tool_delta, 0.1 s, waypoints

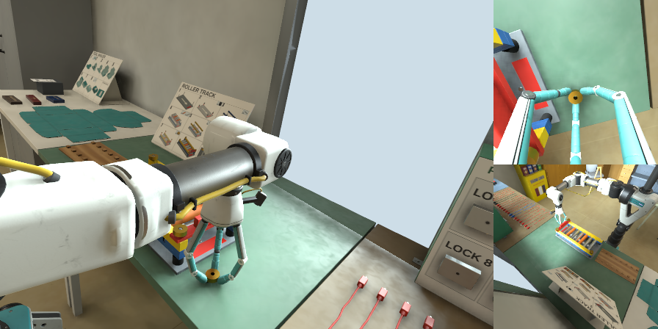R 0 440 444, 0 100 0, 0 0 -100, 23, tips 0 -17 199, 15 9 199, -17 10 199. Base. Camera 453, 6 38 92, 99 -16 0

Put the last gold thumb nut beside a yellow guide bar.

R500500500500500500485t500507498i490494497m511494497 B500501500
